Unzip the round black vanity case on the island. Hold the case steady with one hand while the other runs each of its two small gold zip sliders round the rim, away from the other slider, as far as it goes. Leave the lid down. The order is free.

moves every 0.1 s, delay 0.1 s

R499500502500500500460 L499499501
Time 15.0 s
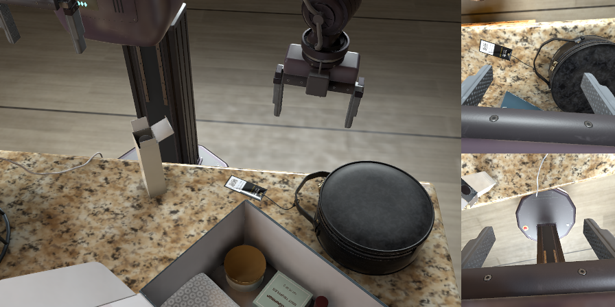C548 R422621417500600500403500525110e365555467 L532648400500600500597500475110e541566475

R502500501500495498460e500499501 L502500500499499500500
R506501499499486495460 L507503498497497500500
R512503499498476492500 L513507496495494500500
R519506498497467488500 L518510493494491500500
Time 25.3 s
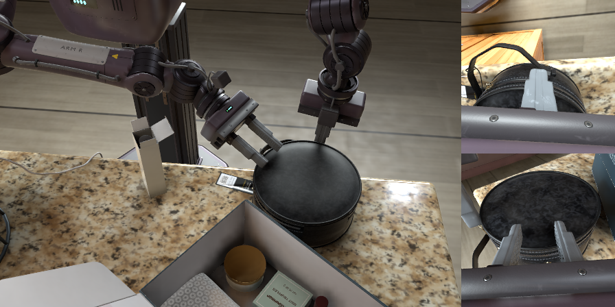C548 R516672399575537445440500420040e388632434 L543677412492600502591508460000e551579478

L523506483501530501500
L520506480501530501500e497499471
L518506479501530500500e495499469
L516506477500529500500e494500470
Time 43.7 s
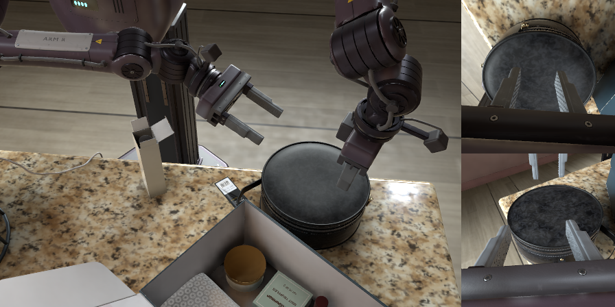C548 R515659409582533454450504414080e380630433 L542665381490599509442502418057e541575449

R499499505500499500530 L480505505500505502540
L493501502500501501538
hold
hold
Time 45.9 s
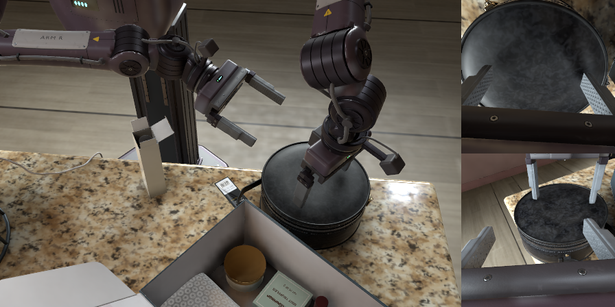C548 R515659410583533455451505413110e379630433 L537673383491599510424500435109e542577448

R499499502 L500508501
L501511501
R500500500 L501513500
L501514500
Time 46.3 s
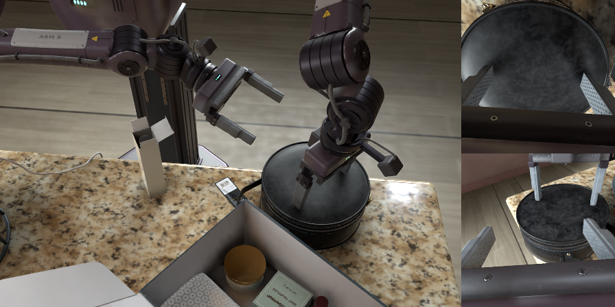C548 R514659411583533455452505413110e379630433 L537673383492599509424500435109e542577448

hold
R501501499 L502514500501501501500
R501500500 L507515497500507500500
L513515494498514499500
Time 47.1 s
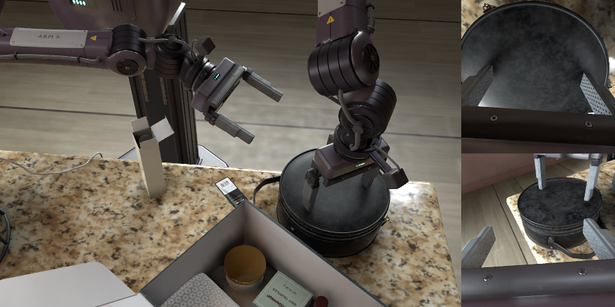C548 R514659412583533455451505413110e379631433 L546674377499600504405500470109e538575444

R502500500500499500500 L529515488495529500500
L529514490496528500500
R502501500 L524514492497524500500
R502501501 L518514495497517500500
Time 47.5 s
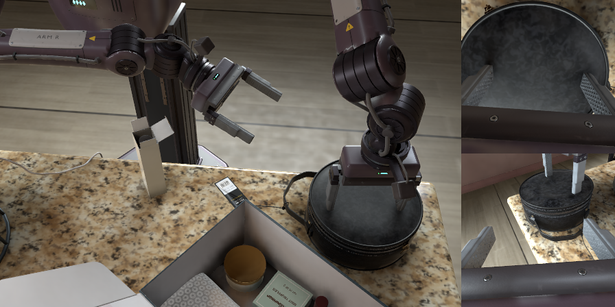C548 R514659412584532456452505412110e379631433 L556674371500600498400500509109e536574442

L511514499498509500500
hold
hold
hold
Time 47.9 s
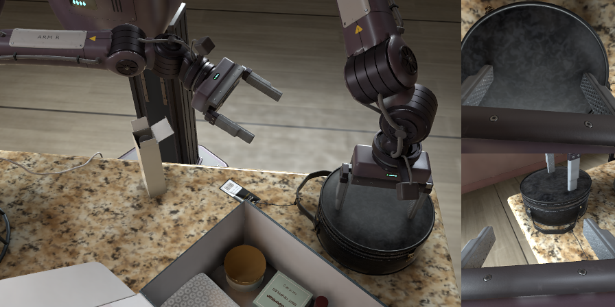C548 R514659412584532456452505412110e379631433 L558674370499600496401500516109e536575442

hold
R503500499
R504501499
hold
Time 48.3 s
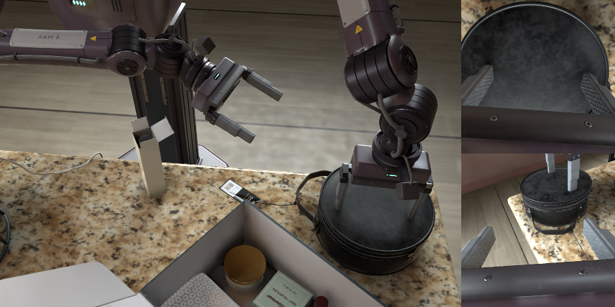C548 R514659412584532456452505412110e379631433 L558674370499600496401500516109e536575442

R502501499
L504514502500501500500
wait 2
L504511502
R501500500 L504505502
R501500501 L504491502
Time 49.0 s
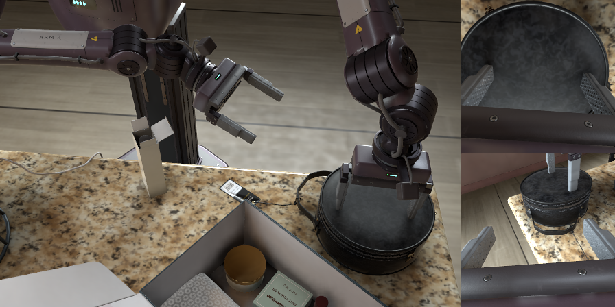C548 R514659412584532456452505412110e379631433 L558674370499600496401500516109e536574442

L502475502499501500500
L497461501496500500500
R496497504 L494460502495499501500
L496468502496499501500
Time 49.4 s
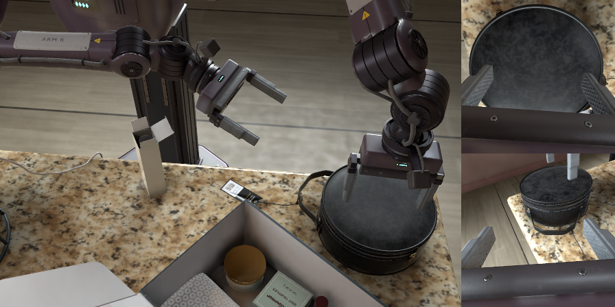C548 R515659411584533456452505412110e379631433 L559663370499600493401500517110e535568448

L499479501
L500490500
hold
R499500502
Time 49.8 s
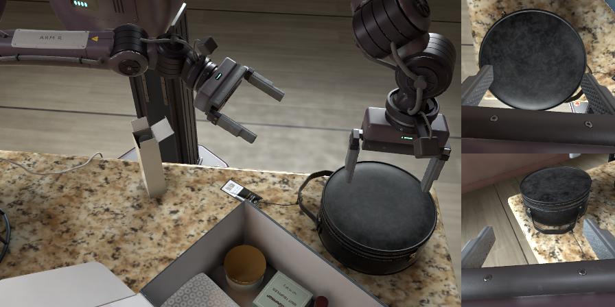C548 R515659412584533456452505412110e379631433 L559655370498600491401500516110e533566450

hold
hold
hold
R498499501
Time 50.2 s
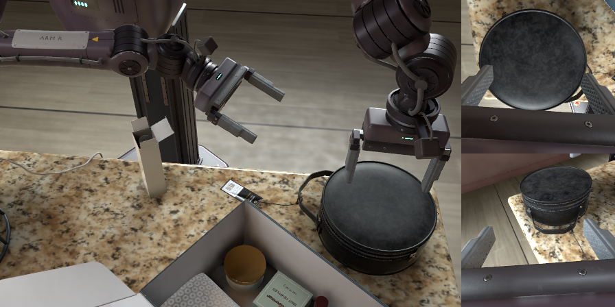C548 R515659412584533456452505412110e379631433 L559655370498600491401500516110e533566450

R497499502
R497499502
hold
hold
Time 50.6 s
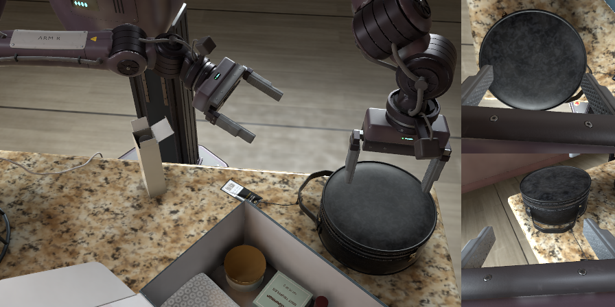C548 R514659412584533456452505412110e378631433 L559655370498600491401500516110e533566450

hold
hold
hold
hold
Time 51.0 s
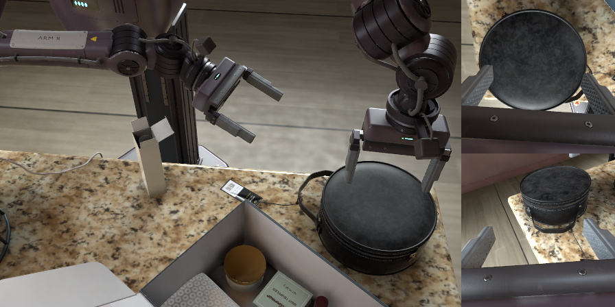C548 R514659412584533456452505412110e378631433 L559655370498600491401500516110e533566450

hold
hold
hold
hold
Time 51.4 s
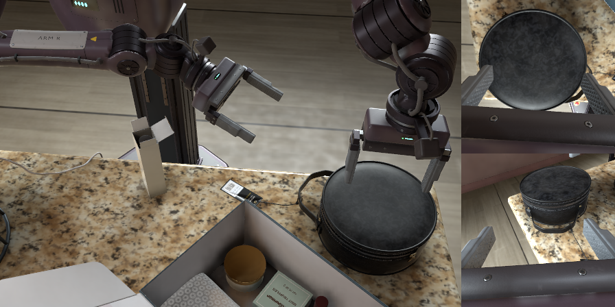C548 R514659412584533456452505412110e378631433 L559655370498600491401500516110e533566450

done
